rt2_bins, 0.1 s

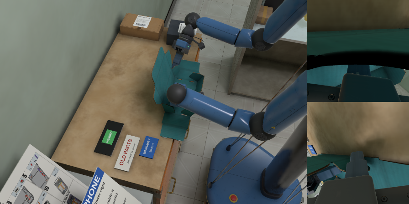R 535 -144 31, 17 70 -69, -16 -68 -72, 0. L 478 11 16, 2 -60 -80, 2 -80 60, 0. Base. Camera 379 818 1040, 16 -58 -80, -96 -27 1

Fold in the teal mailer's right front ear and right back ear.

0 121 135 131 128 128 128 255 128 128 128 128 128 128 255 128 128 128
